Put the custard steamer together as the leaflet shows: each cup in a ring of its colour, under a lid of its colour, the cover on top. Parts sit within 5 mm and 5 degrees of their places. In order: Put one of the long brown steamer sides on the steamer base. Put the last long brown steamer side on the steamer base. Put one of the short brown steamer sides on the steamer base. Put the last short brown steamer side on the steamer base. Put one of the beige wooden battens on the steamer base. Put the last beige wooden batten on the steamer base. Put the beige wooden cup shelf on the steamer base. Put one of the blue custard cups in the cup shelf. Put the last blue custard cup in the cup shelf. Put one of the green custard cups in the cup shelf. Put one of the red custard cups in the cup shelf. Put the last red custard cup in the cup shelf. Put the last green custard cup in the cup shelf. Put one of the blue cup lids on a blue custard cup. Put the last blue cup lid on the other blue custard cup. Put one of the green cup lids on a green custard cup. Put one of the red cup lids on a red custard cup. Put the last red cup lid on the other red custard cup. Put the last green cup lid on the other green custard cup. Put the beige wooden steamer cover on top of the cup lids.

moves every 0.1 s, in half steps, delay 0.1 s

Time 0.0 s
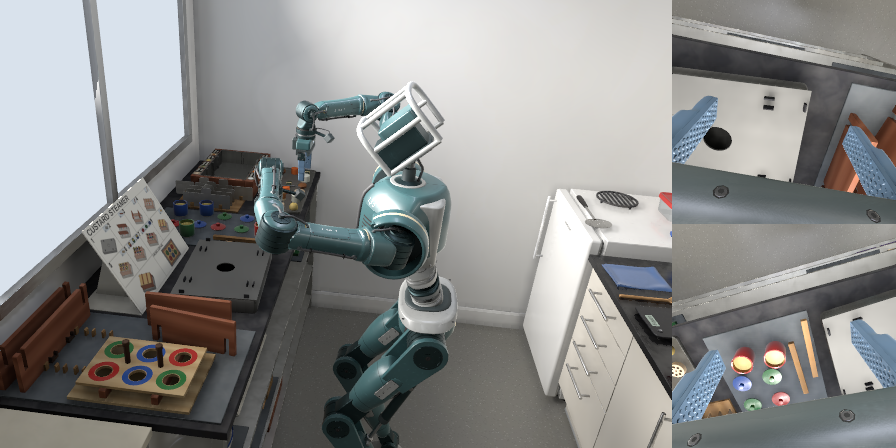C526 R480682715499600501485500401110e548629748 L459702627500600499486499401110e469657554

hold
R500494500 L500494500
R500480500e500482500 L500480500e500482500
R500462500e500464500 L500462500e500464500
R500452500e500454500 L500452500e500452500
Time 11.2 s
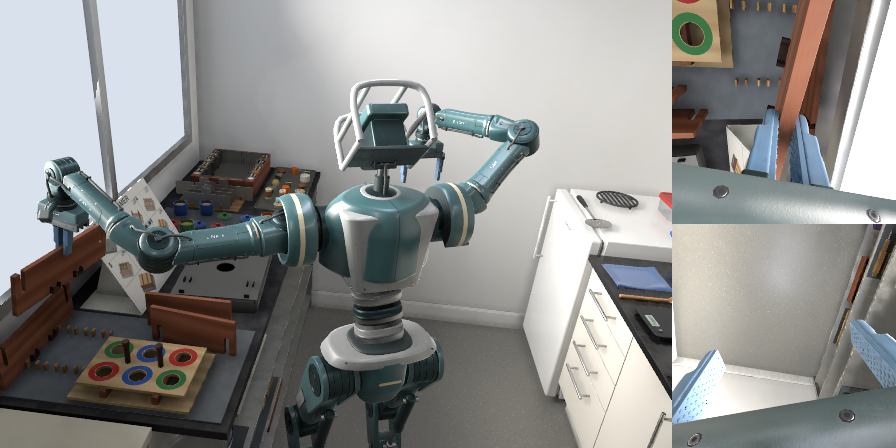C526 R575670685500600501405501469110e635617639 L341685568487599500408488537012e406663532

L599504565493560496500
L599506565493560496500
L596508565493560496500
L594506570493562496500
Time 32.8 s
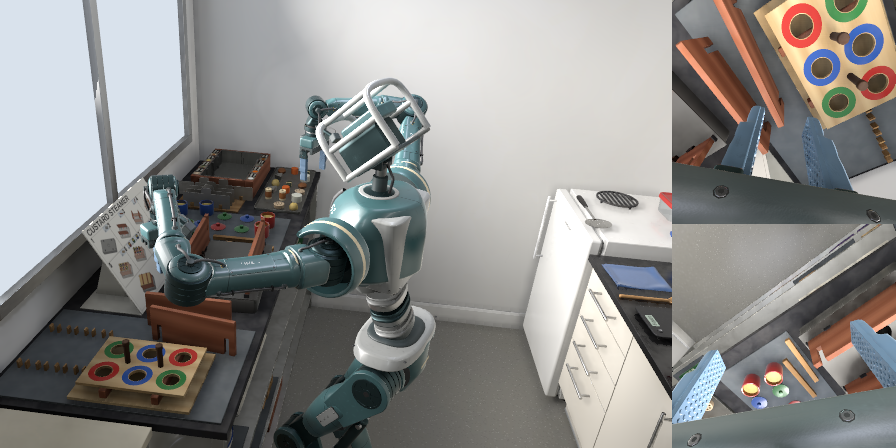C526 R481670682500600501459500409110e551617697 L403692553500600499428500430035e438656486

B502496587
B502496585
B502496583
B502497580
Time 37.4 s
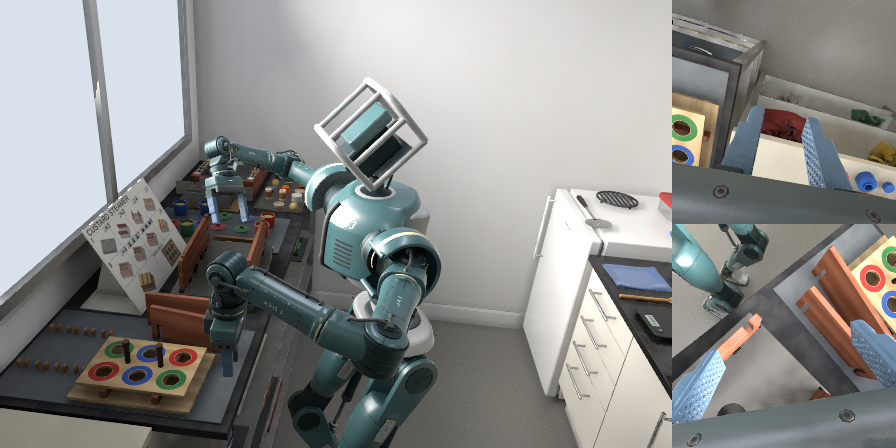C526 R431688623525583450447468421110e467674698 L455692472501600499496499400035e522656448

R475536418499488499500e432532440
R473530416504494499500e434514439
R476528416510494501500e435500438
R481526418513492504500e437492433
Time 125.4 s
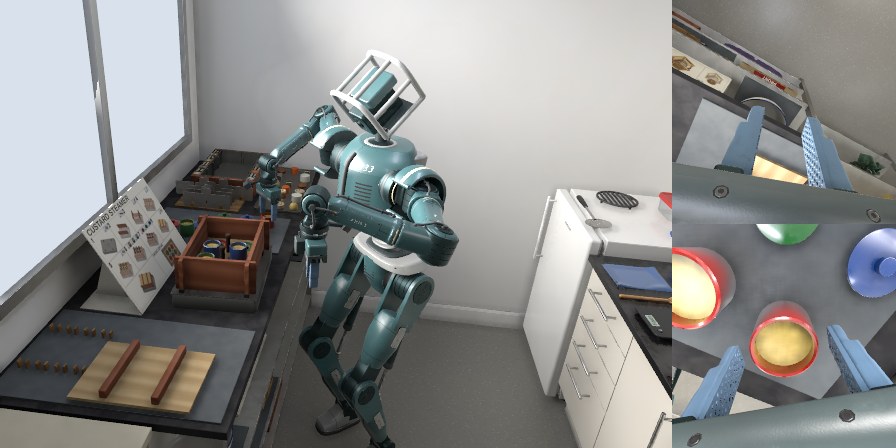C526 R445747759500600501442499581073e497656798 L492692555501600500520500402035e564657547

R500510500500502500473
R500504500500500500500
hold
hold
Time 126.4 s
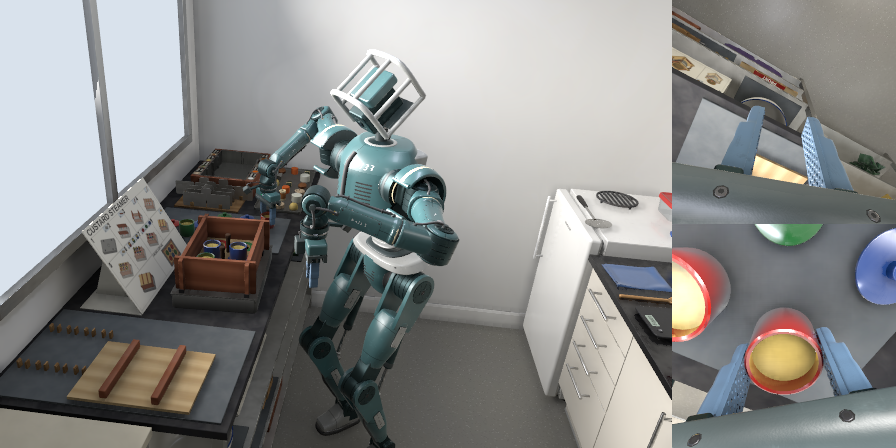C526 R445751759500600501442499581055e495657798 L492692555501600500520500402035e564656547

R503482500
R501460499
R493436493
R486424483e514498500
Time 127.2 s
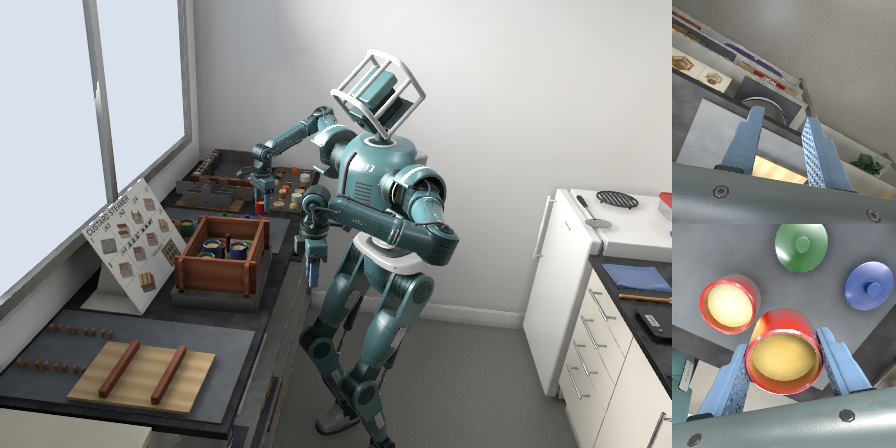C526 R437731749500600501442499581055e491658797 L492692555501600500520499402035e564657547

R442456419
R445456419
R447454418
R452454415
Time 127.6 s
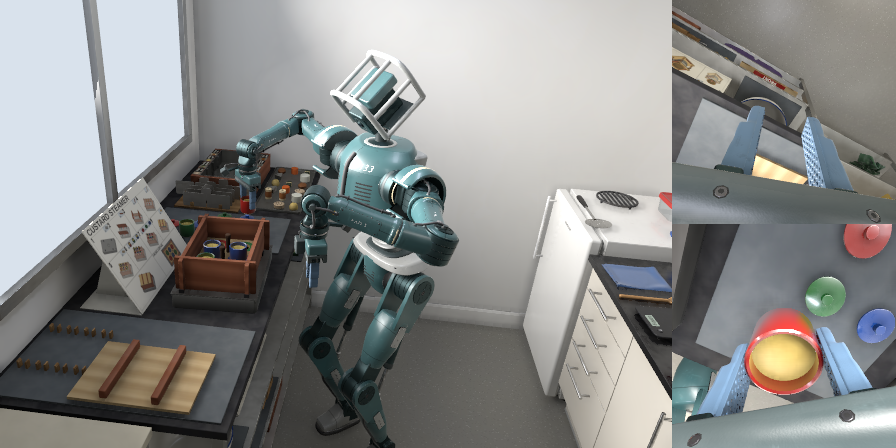C526 R427723734500600501442500581055e475660793 L492692555501600500520499402035e564657547

R456452414
R458452412
R462452411
R466452409e422494433
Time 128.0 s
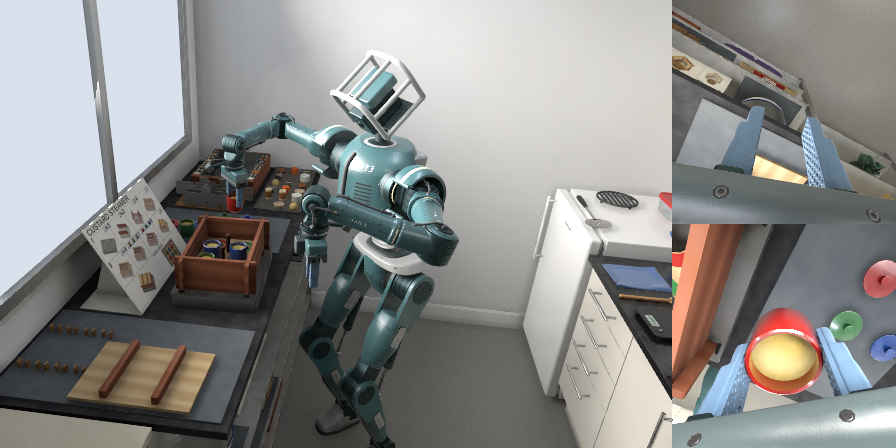C526 R417712713500600500442500581055e452662779 L492692555501600500520499402035e564657547

R472450409e430486429 Le503494500
R475452409e437484425
R479454411
R483458415
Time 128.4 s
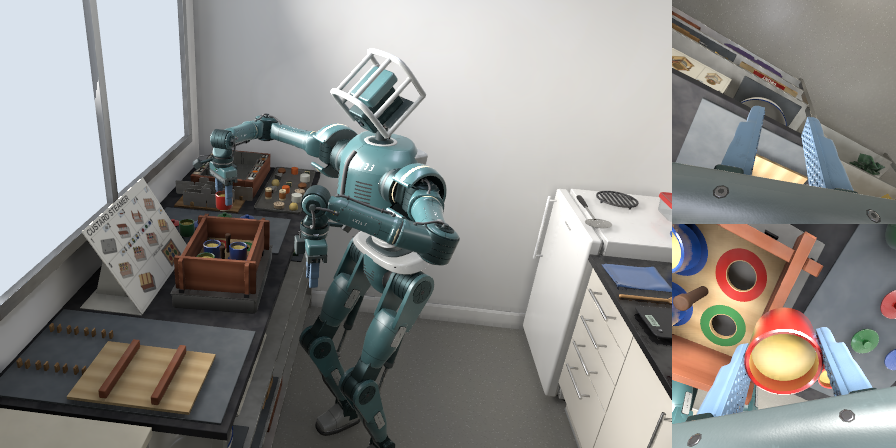C526 R412703697500600500442500581055e441660767 L492692555501600500520499402035e564656547

R490470431499502501500
R495488449
R497520469
R496546482
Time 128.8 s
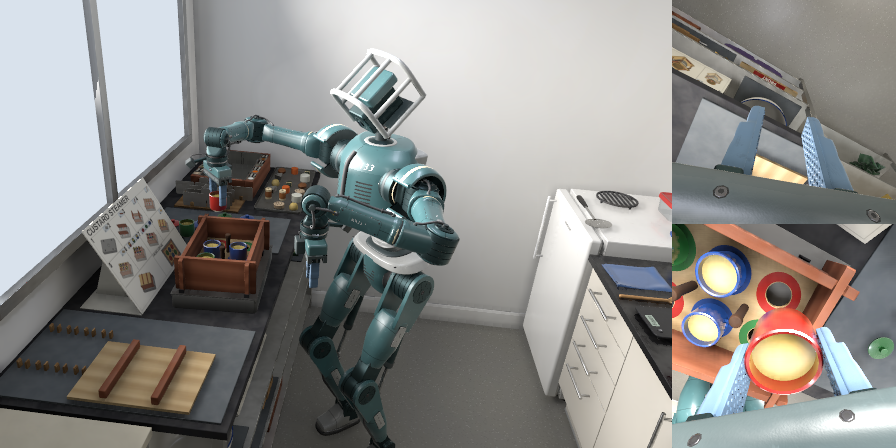C526 R411700683500600500443500582055e433658753 L492692555501600500520500402035e564656547

R497554492
R500542497
R503522500
R501506501
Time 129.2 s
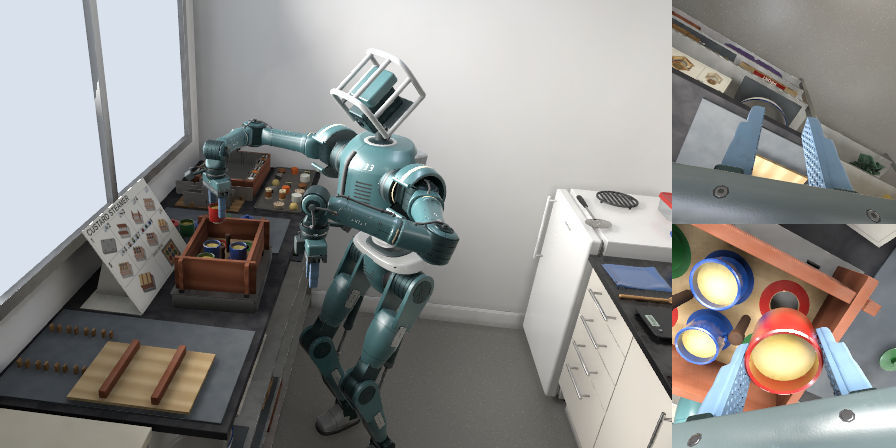C526 R410708681500600499443500582055e433661752 L492692555501600500520500402035e564656547

hold
hold
R500520500500498500500e500516500 Le500510500
R499544501
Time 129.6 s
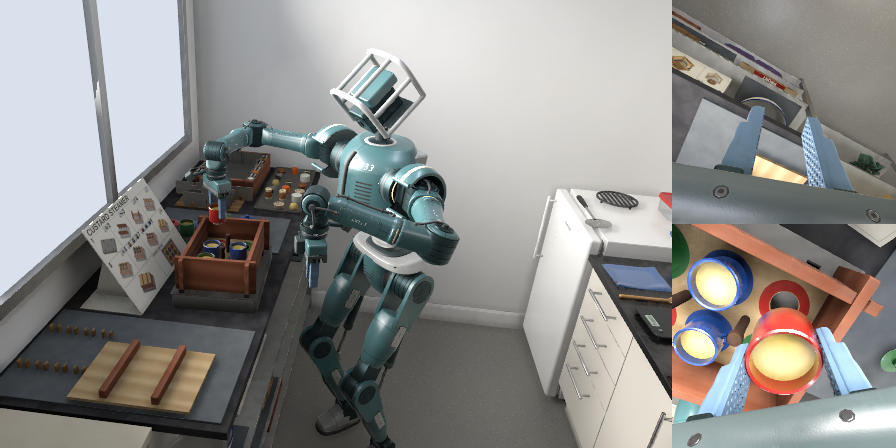C526 R410709681500600499442501582055e433661753 L492692555501600500520500402035e564656547

R499566501
R500572500500500500500
R501574499
R500564500
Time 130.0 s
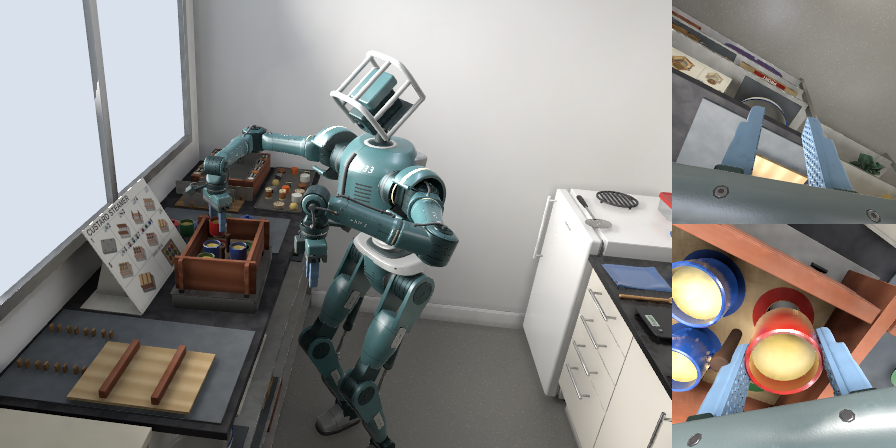C526 R410723682500600500442500581055e433667753 L492692555501600500520500402035e563657547

R500544500
R500528500
R500512500
R500506500500500500510
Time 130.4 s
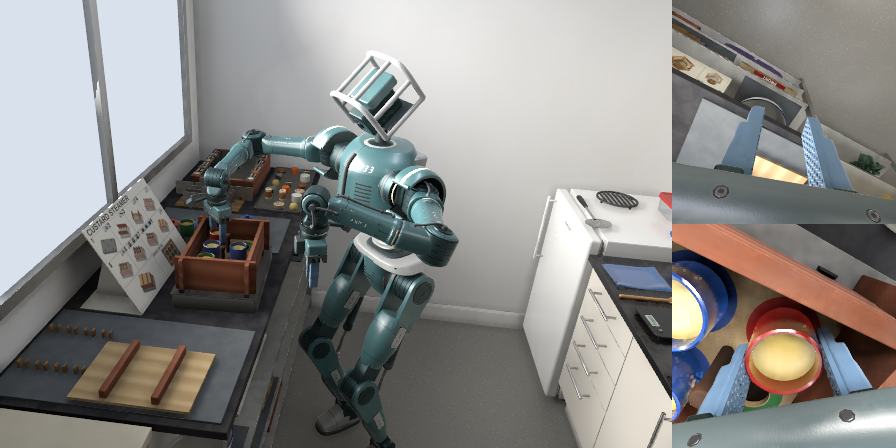C526 R410732682500600500442500581055e433670752 L492692555501600500520500402035e563657547

hold
hold
hold
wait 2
R500478500
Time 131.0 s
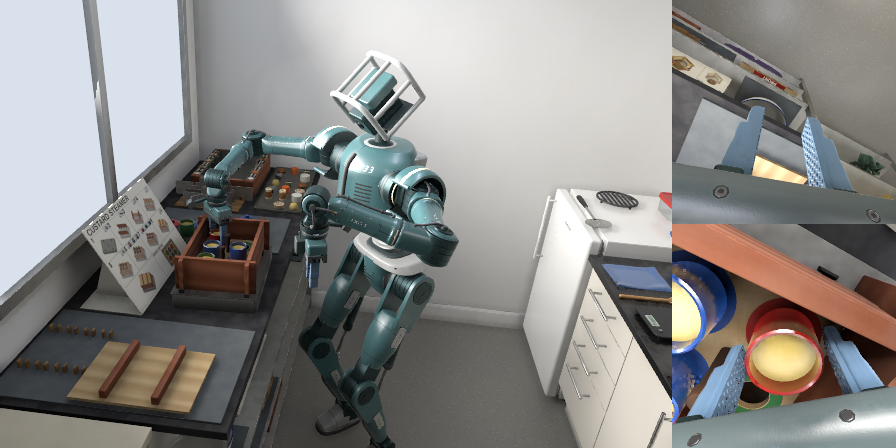C526 R410732681500600500442500581065e433671752 L492692555501600500520500402035e563657547

R500452500
R500424503500498500500
R504414507500494500508
R510430518499486499500
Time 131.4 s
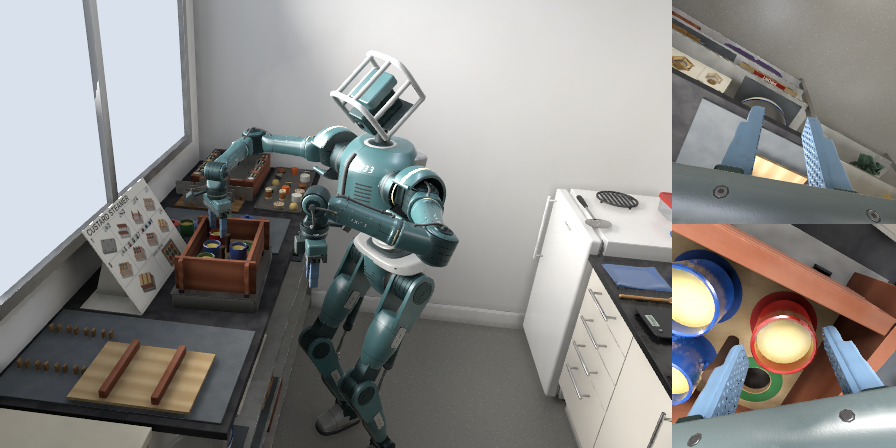C526 R410723682500600500441500581065e433668753 L492692555501600500520500402035e563657547

R520458531499474499500
R530484550497460497500
R537500565494448497500
R542510577493438499500
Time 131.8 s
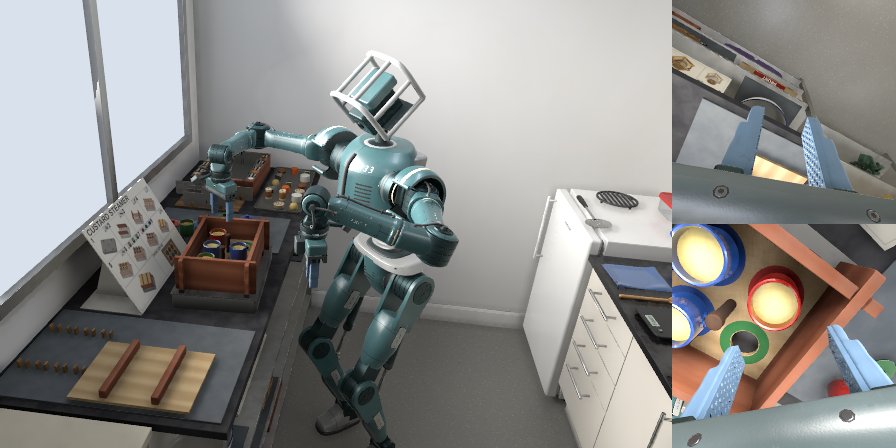C526 R414713688501600498428502569073e436665760 L492692555501600500520500402035e563657547

R546514581493434499500
R549518581493434499500
R549524581492434497500
R546528581492432500500
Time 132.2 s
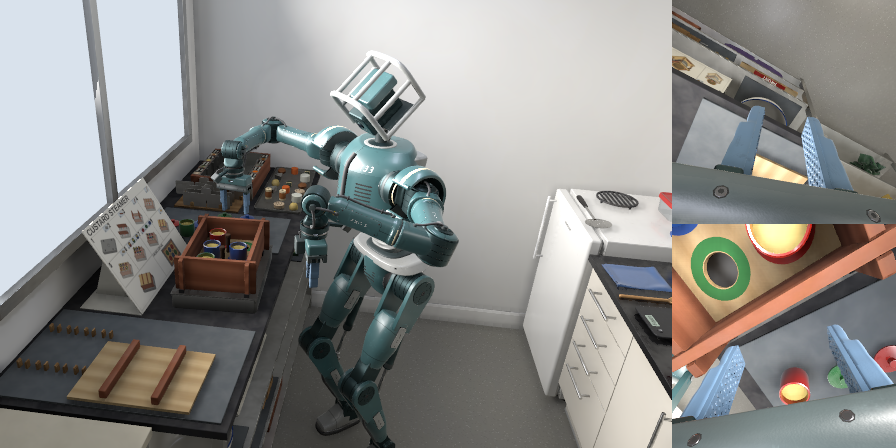C526 R423716704503600494405504530073e450664777 L492692555501600500520500402035e563657547

R546532581490432501500
R546536581490432501500e597488556 Le501500499
R546538581490434501500
R542538574489440503500
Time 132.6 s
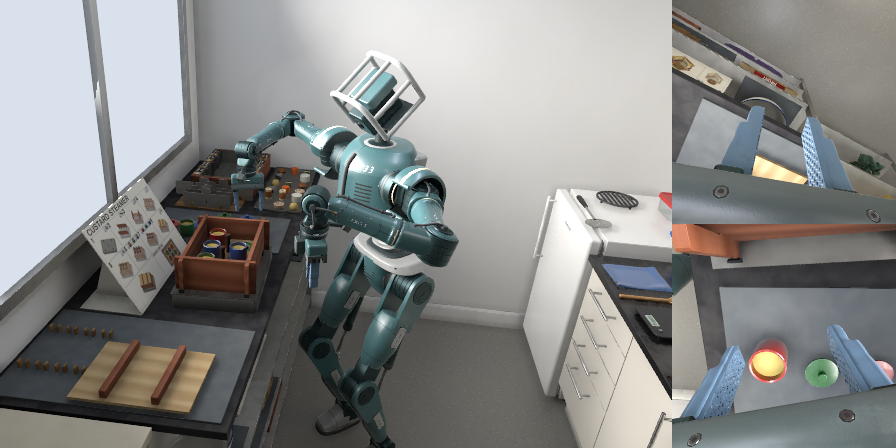C526 R433722722506599490402504482073e469660790 L492692555501600500520500402035e563657547

R539540565492446503500
R527544547494460503500
R517548531496474501500
R507548516497486500500
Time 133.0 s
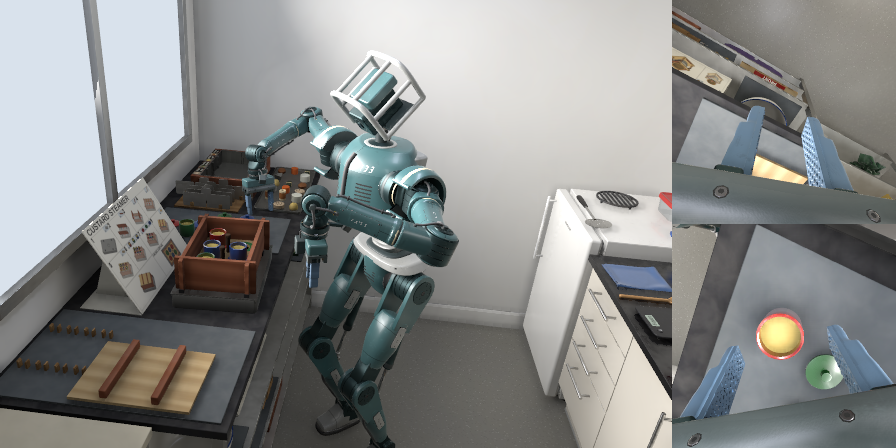C526 R440731735508599487415500447073e484657796 L492692555501600500520500402035e563657547

R503544506
R500528500
hold
hold
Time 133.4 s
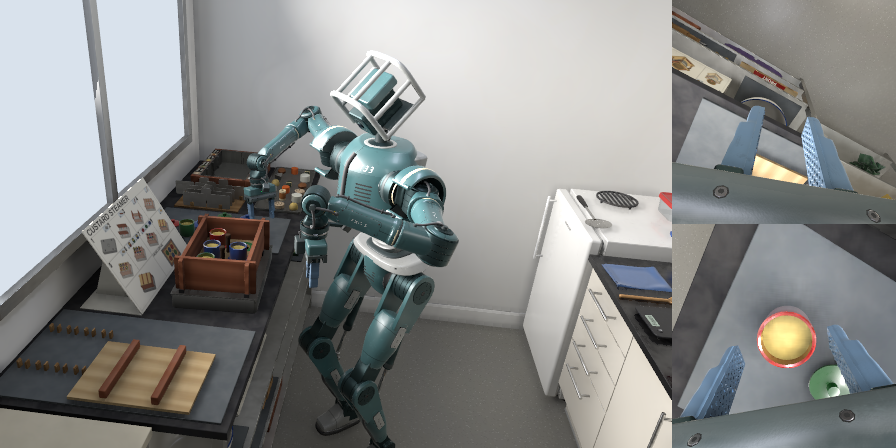C526 R441740737509599486419499442073e483657796 L492692555501600500520500402035e563657547

hold
hold
R499522499
R499544499e482512496
R500552500e477512494
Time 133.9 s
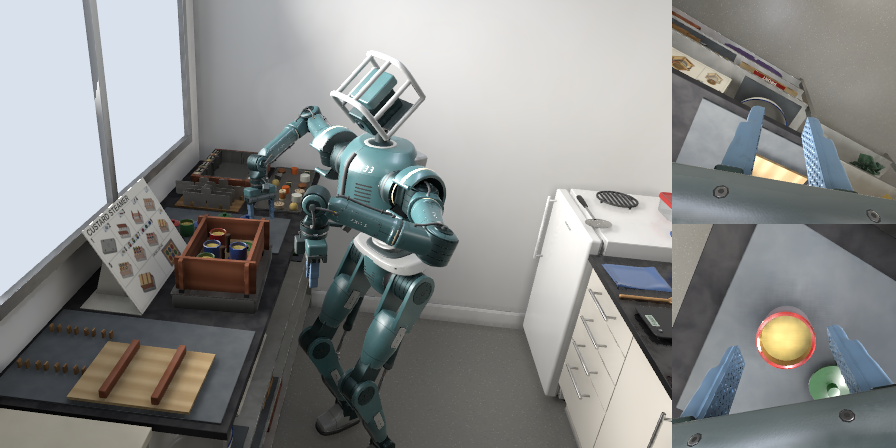C526 R441741737509599486419499442073e482657795 L492692555501600500520500402035e563657547

R500542500501502501500
R500526500
R500512500500500500473
hold
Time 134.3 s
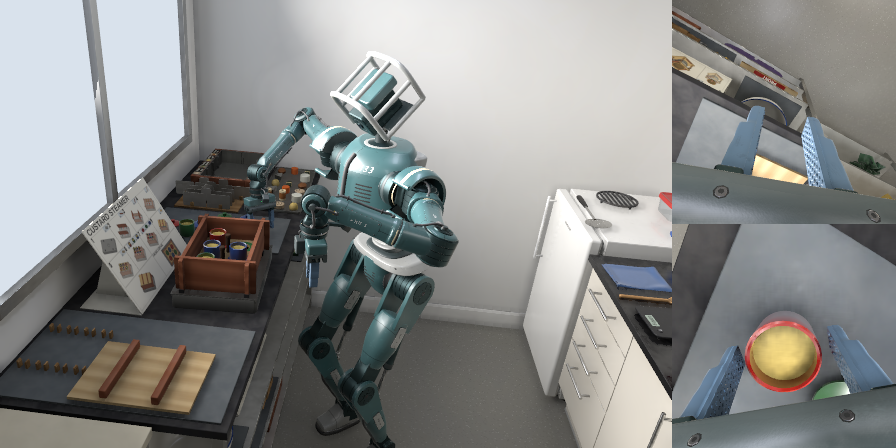C526 R441750737508599487418499442073e478659794 L492692555501600500520500402035e563657547

R500502500
hold
hold
hold
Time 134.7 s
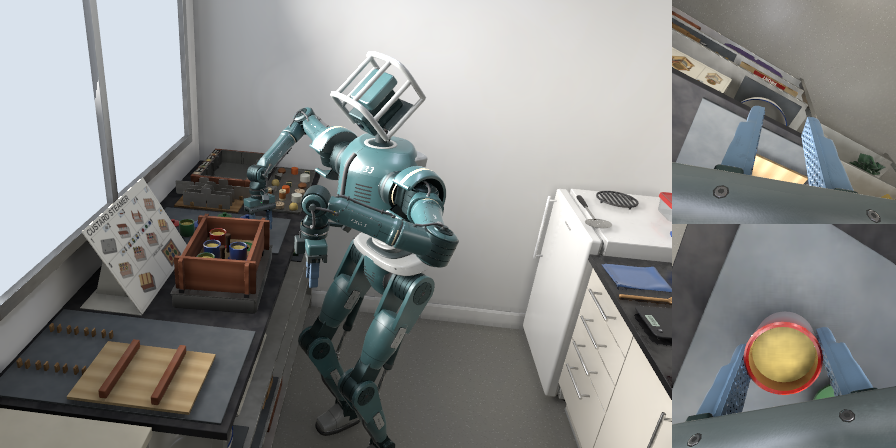C526 R441750737509599486419499442055e478659794 L492692555501600500520500402035e563657547

hold
R500480500
R500456500
R499426496
R497406492
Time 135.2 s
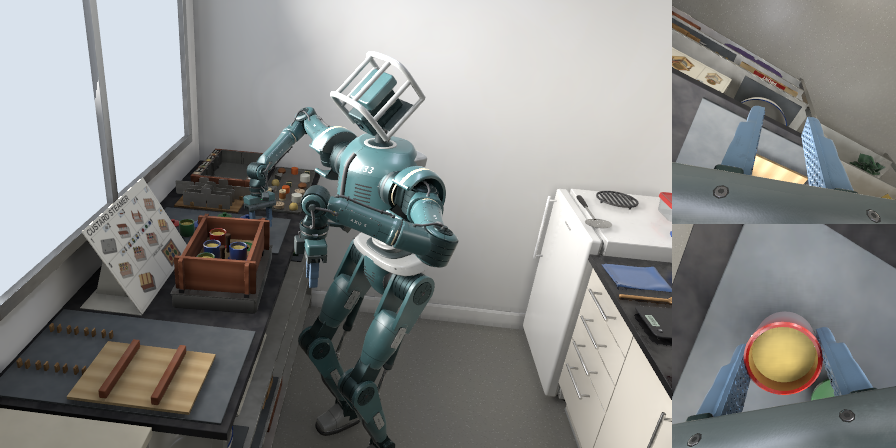C526 R441746737509599486418499442055e480658795 L492692555501600500520500402035e563657547

R493394482e520504506
R489396472e500512500
R479408453
R475422435
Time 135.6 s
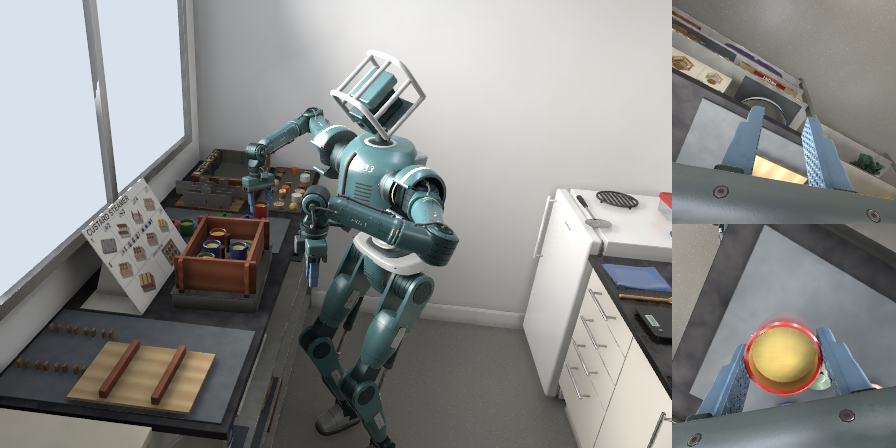C526 R440725733508599486418499442055e484658796 L492692555501600500520499402035e563657547

R468434416
R465448408
R468456402
R471458399
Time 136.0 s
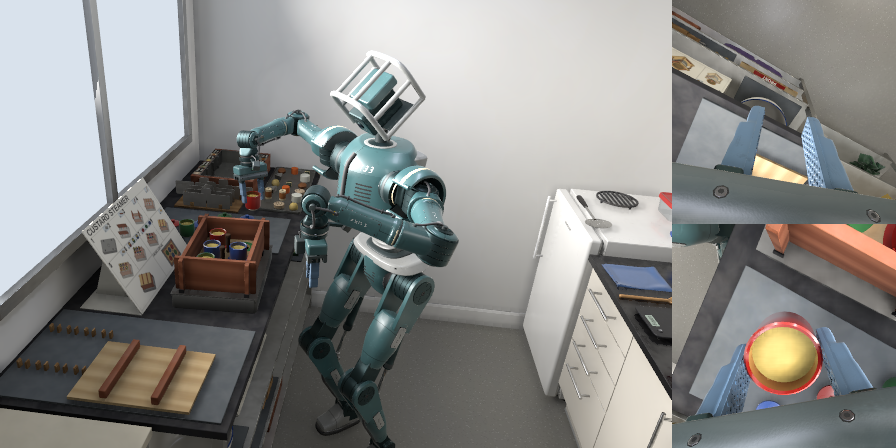C526 R434711717509599486418499442055e467661789 L492692555501600500520499402035e563657547

R474460397
R478464395
R483468392
R486472392e427492406 Le500502500
